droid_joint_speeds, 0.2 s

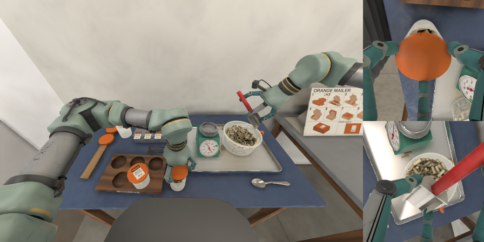R joints 125 59 -120 97 -83 74 -126, 538 -300 1048, 27 38 -89, 73 -68 -7, 88, tips 0 -11 147, 67 40 145, -53 42 145. L joints 89 16 -88 123 -127 112 100, 354 14 916, 0 0 -100, 86 51 0, 77, tips 0 47 146, 41 -24 146, -40 -23 146. Torso joints 324. Base. Head 0 40. Camera 111 -2 1368, 76 0 -65, 0 -100 0

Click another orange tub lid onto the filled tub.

[0.00, 0.00, 0.00, 0.00, 0.00, 0.00, 0.00, 0.48, 0.000, 0.000, 0.000, 0.000, 0.000, 0.000, 0.000, 0.000, 0.000, -0.18, -0.02, -0.22, 0.02, -0.26, -0.11, 0.09, 0.56, 0.000, 0.000, 0.000, 0.004, 0.008, 0.003, 0.000, 0.000, 0.000, 0.000, 0.000, 0.000, 0.00, 0.00, 0.00]
